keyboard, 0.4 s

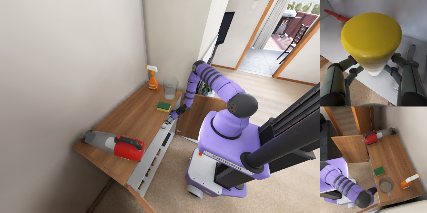R 45 819 642, -76 65 -3, -4 0 100, 50, tips 18 -33 147, 18 33 146, -18 32 146, -18 -33 147. Camera 1392, 0 71 71, 100 0 0

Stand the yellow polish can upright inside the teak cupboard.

> d3 r3 z15 thumb 0 -11 0 index 0 10 0 middle 0 9 0 ring 0 -9 0
